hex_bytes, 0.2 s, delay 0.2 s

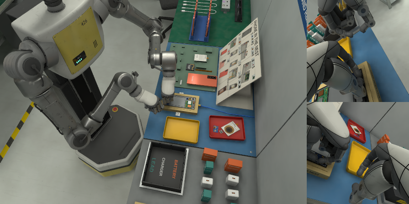R -52 985 629, 10 99 -4, 91 -11 -40, 9, tips 17 33 122, 18 69 123, 7 47 80, -11 43 71. L 8 1027 712, 0 100 -1, 6 1 100, 0, tips 18 -40 123, 20 -59 125, 7 -48 69, -11 -46 61. Base. Camera 1860, -5 82 57, 100 6 0

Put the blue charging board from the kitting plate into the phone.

800800800800800800E99800800800800800800800800800800800800800800800800800800FFF800800800800800800800800800800800800800800800
